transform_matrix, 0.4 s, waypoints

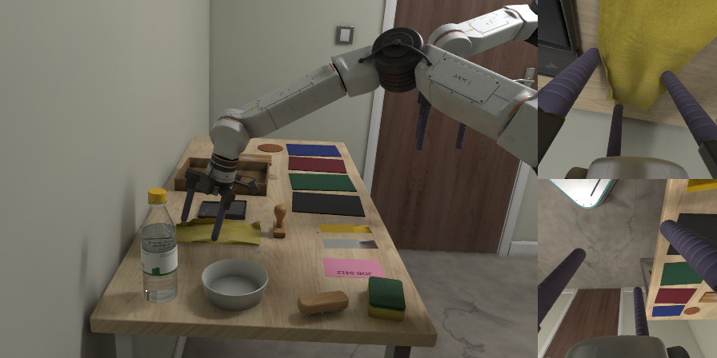R 435 1 212, 0 0 -100, 0 100 0, 116. L 728 513 20, 18 15 -97, -94 31 -13, 96. Camera -96 1147 540, 65 -67 -36, -70 -71 5
right matrix: -1.000 0.001 -0.002 0.435 0.001 1.000 0.000 0.001 0.002 0.000 -1.000 0.212; gripper: 0.116
left matrix: -0.282 -0.942 0.182 0.728 -0.938 0.310 0.155 0.513 -0.202 -0.127 -0.971 0.020; gripper: 0.096

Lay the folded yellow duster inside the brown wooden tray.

right matrix: -1.000 0.001 -0.002 0.436 0.001 1.000 0.000 0.001 0.002 0.000 -1.000 0.212
left matrix: -0.418 -0.897 0.145 0.708 -0.897 0.433 0.094 0.503 -0.147 -0.090 -0.985 0.081; gripper: 0.111
